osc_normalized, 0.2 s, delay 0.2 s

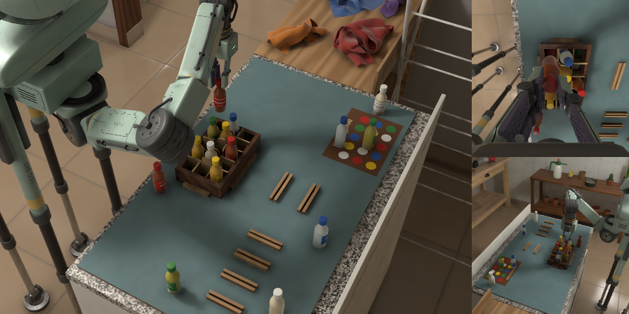R 467 253 229, 0 0 -100, 100 0 0, 18. Base. Camera 1096 -781 1273, -33 58 -74, 87 49 0

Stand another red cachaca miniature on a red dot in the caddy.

[-0.004, -0.003, -0.162, 0.000, 0.000, 0.000, 1.00, 0.000, 0.000, 0.000]
